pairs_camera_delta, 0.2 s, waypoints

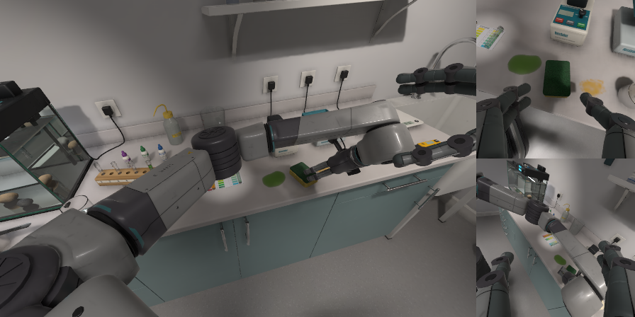R 251 -61 276, -69 3 73, 37 -84 39, 126, tips 0 -75 146, 12 74 147, -12 74 147. L 272 37 626, -23 27 93, 88 -35 32, 76, tips 0 47 146, 12 -46 146, -12 -46 146. Camera 1444, -6 -76 -65

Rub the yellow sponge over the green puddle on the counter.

R: position x=+0 y=+0 z=+0 rotation rx=+0.0 ry=+0.0 rz=-0.1 | L: position x=+0 y=+0 z=+0 grip=+1 thumb thumb_x=+0 thumb_y=+1 thumb_z=+0 index index_x=+0 index_y=+0 index_z=+0 middle middle_x=+0 middle_y=+0 middle_z=+0
